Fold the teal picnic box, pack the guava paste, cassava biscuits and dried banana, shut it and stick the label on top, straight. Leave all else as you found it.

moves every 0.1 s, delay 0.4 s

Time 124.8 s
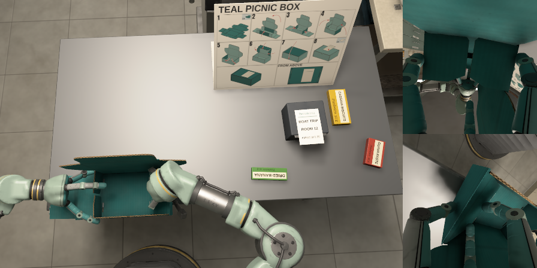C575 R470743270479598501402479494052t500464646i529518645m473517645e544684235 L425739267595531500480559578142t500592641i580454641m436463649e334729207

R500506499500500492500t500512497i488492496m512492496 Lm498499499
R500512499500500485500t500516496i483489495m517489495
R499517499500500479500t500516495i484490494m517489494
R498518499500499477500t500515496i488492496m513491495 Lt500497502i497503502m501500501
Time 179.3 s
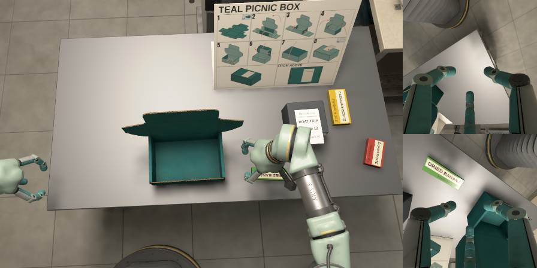C575 R540722287479598499402479494059t500462646i533519646m467519646e562661217 L386719273520598501402520495060t500538647i533481647m467481647e330665217

R499497499 L500497498
R499492498e496493504 L500492498e503492502
R499485498e496485504 L500485498e503484502
R499476498e496477504 L500476499e503477502
R499468498e496473504 L499469499e503472502
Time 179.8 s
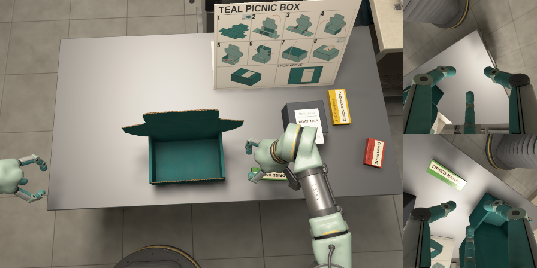C575 R541722287479598499402479494059t500462646i533519646m467519646e562662217 L386720273521598501402521495060t500538647i533481647m467481647e330665217

R499466499e496472504 L499467499e503471502
R499468499e496472504 L499468499e503472502
R499471499e496473504 L500471498e502473503
R499472498e497473504 L500472499e502473503
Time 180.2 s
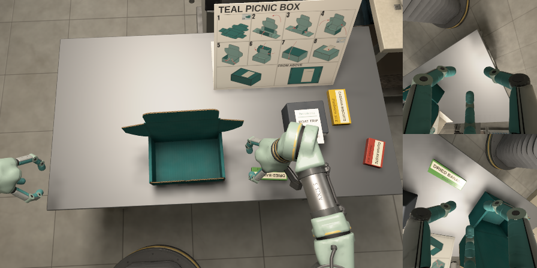C575 R541717287479598499402479494059t500462646i533519646m467519646e562655217 L386715273520598501402520495060t500538647i533481647m467481647e330658217

R499470498e497472504 L500471498e502472503
R500469498e497471504 L499469499e502471502
R500469498e496471504 L499469498e502471502
R499471498e496473504 L499471498e502473502
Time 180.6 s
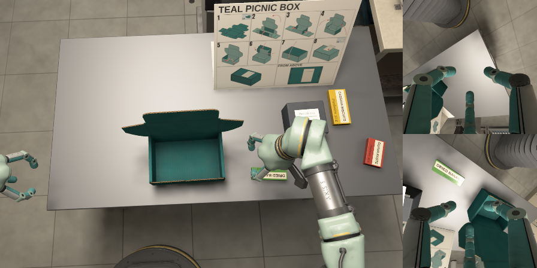C575 R540707287479598499402479494059t500462646i533519646m467519646e562646217 L386705273521598501402521495060t500538647i533481647m467481647e330649217

R499472499e496475504 L499473498e502475503
R499474499e497476505 L500474499e502475503
R499477499e497477505 L500478499e502477503
R499484498e497483504 L500485499e502484503
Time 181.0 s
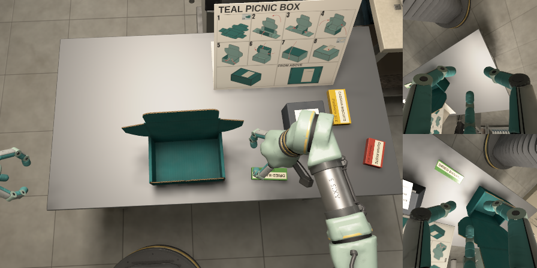C575 R541698287479598499402479494059t500462646i533519646m467519646e562636217 L386695273521598501402521495060t500538647i533481647m467481647e330639216

R499492498
hold
hold
hold
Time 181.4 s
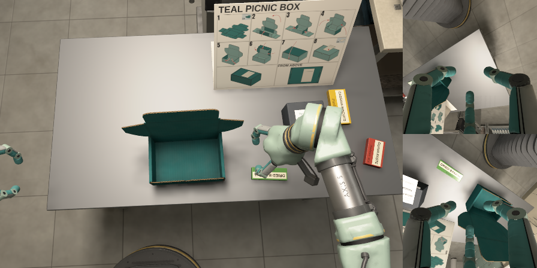C575 R540690287479598499402479494059t500462646i533519646m467519646e562628217 L386687273521598501402521495060t500538647i533481647m467481647e330632217

hold
hold
B500499501
B501494506
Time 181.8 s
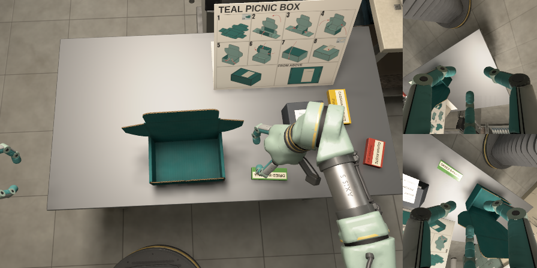C575 R540689287479598499402479494059t500462646i533519646m467519646e562628217 L386687273520598501402520495060t500538647i533481647m467481647e330631217

R500498498 B502485514
B504475524
B505465533
B507457541
B508450548
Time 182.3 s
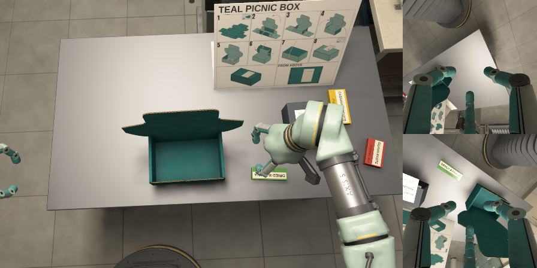C575 R539689289480598499402480492060t500462646i533519646m467519646e563628220 L385687272521598501402521493060t500538647i533481647m467481647e332631215

B510445554
B511441557
B511439559
B511439560
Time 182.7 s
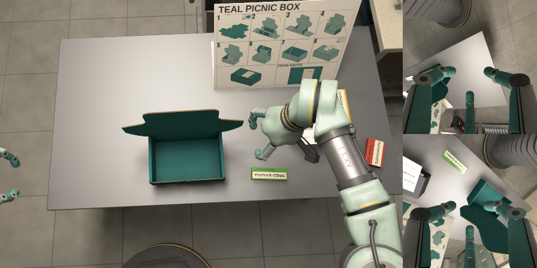C575 R540689304479598496404479481060t500462646i533519646m467519646e570628237 L389686269520598504404521481060t500538647i533481647m467481647e341631206

B511441559
B511443555
B509448550
B508454545
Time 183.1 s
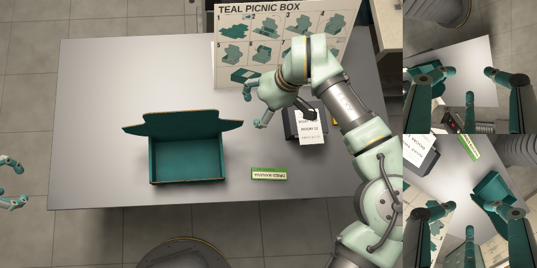C575 R536689322480598493408479466060t500462646i533519646m467519646e577628265 L392686265519598507408521467060t500538647i533481647m467481647e357631194

B506462537
B505471529
B503481519
B501490510
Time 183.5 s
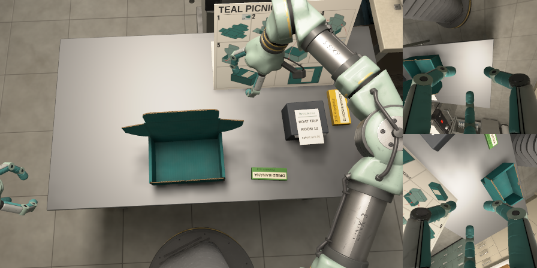C575 R529689343482598489416479451060t500462646i533519646m467519646e579628289 L397686262518598510415520451060t500538647i533481647m467481647e372631185

hold
hold
hold
hold
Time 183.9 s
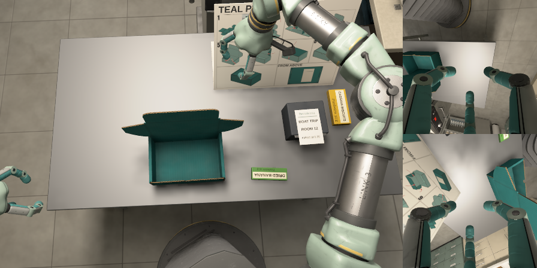C575 R525689350482598488419479446060t500462646i533519646m467519646e579627300 L399686260517598511418520446060t500538647i533481647m467481647e379631182

hold
R520507492500504499500t500498500i502501500m499501500
R539514484500508498500t500496500i503502500m497502500
R555519476501511497500t500497500
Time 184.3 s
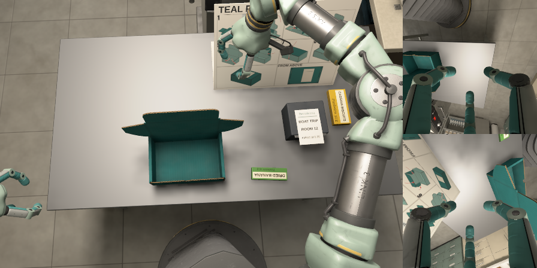C575 R525689349483598489419479445060t500462646i533519646m467519646e579628299 L398686259517598511418521446060t500538647i533481647m467481647e379631183

R560521474501512497500t500497500i503502500m497502500
R561522473501512497500t500498500
R561523474500513497500t500497500i503502500m497502500e552525474
R561523475500513497500
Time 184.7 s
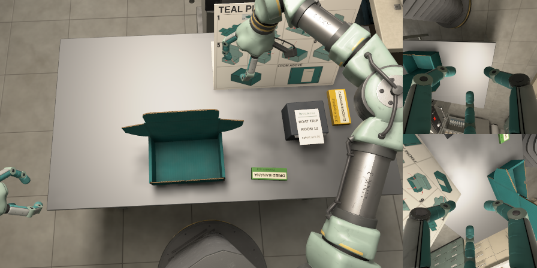C575 R534693346484598490415481451065t500459646i535520646m465520646e589630296 L398687260517598511418521446060t500538647i533481647m467481647e379631183

R561523475500513497500t500496500i503502500m497502500 L499500499
R560523474500513497500
R561523474500512496500t500496500i503502500m497502500
R561523474500512496500t500498500
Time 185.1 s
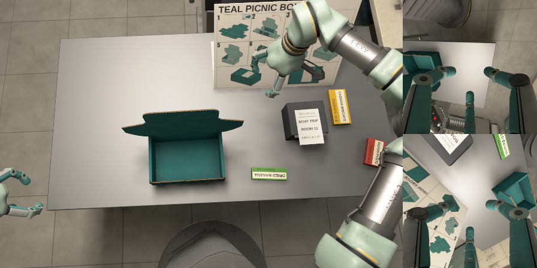C575 R554701338485599493408484463071t500457646i537522646m462522646e608637287 L399686260517598511418521446060t500538647i533481647m467481647e379631183

R561522474501513496500t500497500i503502500m497502500
R561522474501513496500
R561522474500513497500t500497500i503501500m497501500
R561523474500513497500
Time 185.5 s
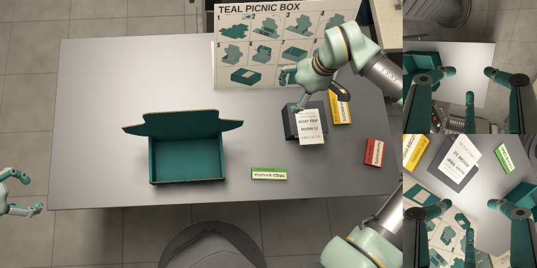C575 R571707332488599495404487475077t500453646i540523646m460523646e622647276 L399686260517598511418520446060t500538647i533481647m467481647e379631183

R561523474500512497500t500497500i503502500m497501500
R561523474500513496500
R561522475501513496500t500496500i503502500m497502500
R561522475501513496500
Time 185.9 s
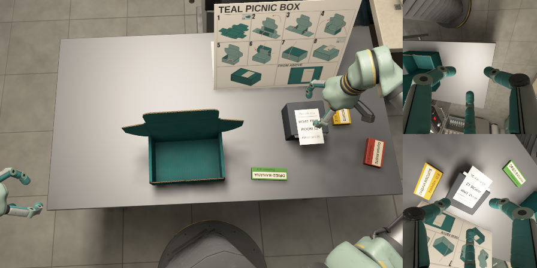C575 R594716323491600497401490491084t500450646i543525646m457525646e632657262 L399686260517598511418521446060t500538647i533481647m467481647e379631183

R561522475501513496500t500497500i503501500m497502500
R561523474500512496500t500498500
R561523474500512496500t500497500i503502500m497502500
R561523474500512496500e506511472
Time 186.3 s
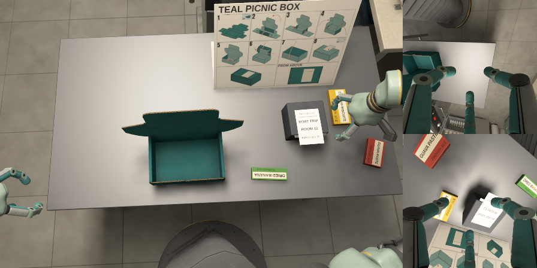C575 R611723316493600498400493503090t500447646i545527646m455526646e638664248 L399686260517598511418520446060t500538647i533481647m467481647e379631183

R558521476501512496500i502501500e504512476
R542515482500509497500
R523508489
R508502495500502499500
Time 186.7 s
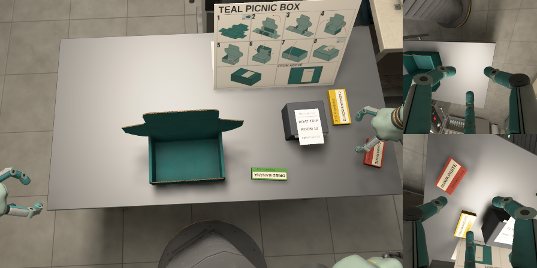C575 R631731308497600499402497517096t500444646i548528646m452528646e642667238 L399686260517598511418520446060t500538647i533481647m467481647e379631183

hold
hold
hold
hold
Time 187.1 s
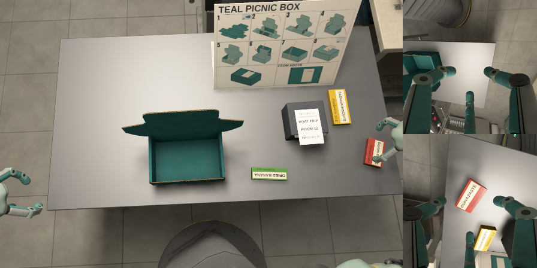C575 R644736303500600499403500526098t500443646i549528646m451529646e642669233 L399686260517598511418520446060t500538647i533481647m467481647e379631183

hold
R498498498
hold
hold
hold
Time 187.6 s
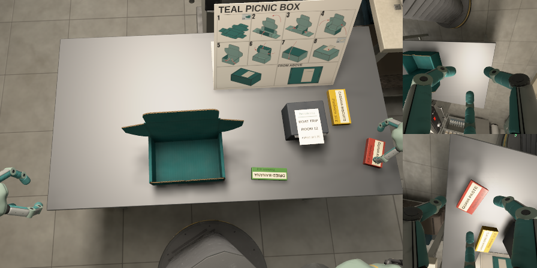C575 R644736303500600500404500527098t500443646i549528646m451529646e642669233 L399686260517598511418520446060t500538647i533481647m467481647e379631183

hold
R495513497500499500500t500499500i501501500m499501500
R491526496
R490535496501498500500
R492536497e495519502
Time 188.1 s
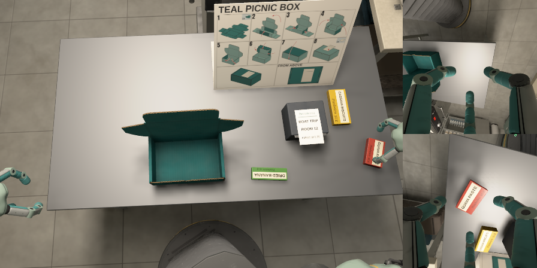C575 R644736303500600500404500527098t500443646i549528646m451529646e642669233 L399686260517598511418520446060t500538647i533481647m467481647e379631183

R496534498e494520504
R498530499e494518505
R499521499500500500500
hold
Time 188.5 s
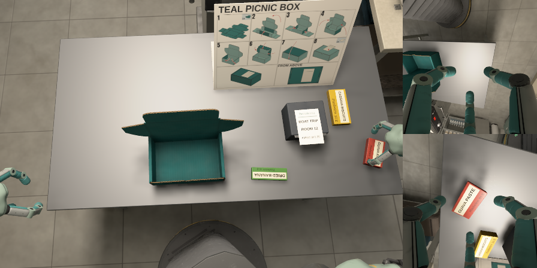C575 R641746302500600500403500525100t500442646i550529646m450529646e641673233 L399686260517598511418520446060t500538647i533481647m467481647e379631183

hold
R500499498t500505500i496497500m504497500
Rt500506500i495497500m505497500
Rm505497500
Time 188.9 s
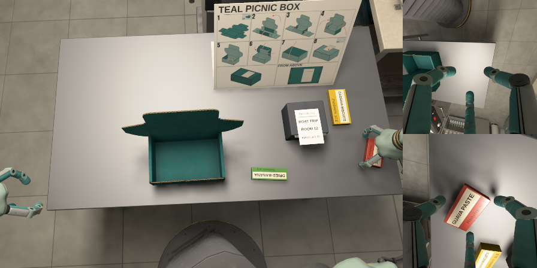C575 R641754302500600500403500525100t500442646i550529646m450529646e640678234 L399686260517598511418520446060t500538647i533481647m467481647e379631183

Ri495497500m505497500
Ri495497500m505497500
Rt500501500m505497500
Rt500505500i496497500m504497500
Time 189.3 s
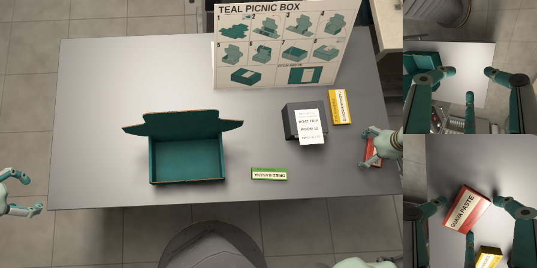C575 R641754302500600500403500525091t500447646i547527646m454527646e640678234 L399686260517598511418520446060t500538647i533481647m467481647e379631183

Ri496497500m504497500
Rt500505500i496498500m504497500
Rt500505500i496498500m504498500
Rt500501500i496498500m504498500
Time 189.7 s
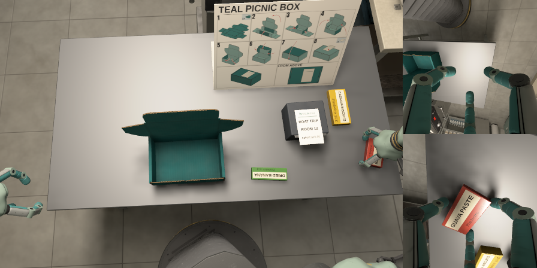C575 R641754302500600500403500525083t500448646i542524646m459524646e640678234 L399686260517598511418520446060t500538647i533481647m467481647e379631183

Rt500499500i496497500m500500501
Rt500499500i496497500m499500500
Ri496497500
Ri500499500m501499500
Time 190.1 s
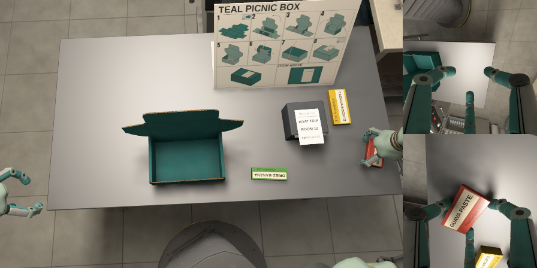C575 R641754302500600500403500525073t500452647i537522647m463522647e640678234 L399686260517598511418520446060t500538647i533481647m467481647e379631183

Rt500505499i496497499m505497499
Rt500509499i492495498m510494498
Rt500511498i489493497m512493497
Rt500510499i491493498m508494498
Rt500512499i492492498m506493499
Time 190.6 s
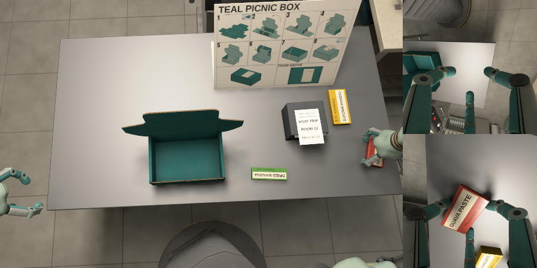C575 R641754302500600500403500525070t500453646i534520646m465521646e640678234 L399686260517598511418520446060t500538647i533481647m467481647e379631183

Ri495492498m504493499
hold
hold
R496478498500499500500t500511498i496491498m503492498
R489458498500497500500
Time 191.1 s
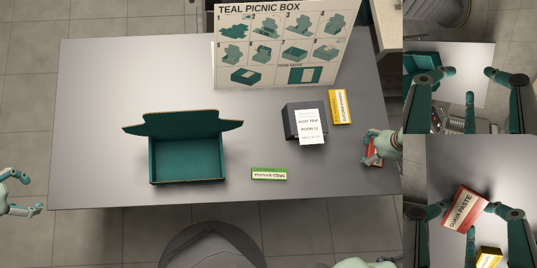C575 R641754302500600500403500525062t500454647i529519646m470520646e640678234 L399686260517598511418520446060t500538647i533481647m467481647e379631183

R472448497500493500500e507477496
R456451495500489500500i497491498m502492499e505481499
R444458494500486500500e502486505
R440462493500485500500
R438464494500484500500
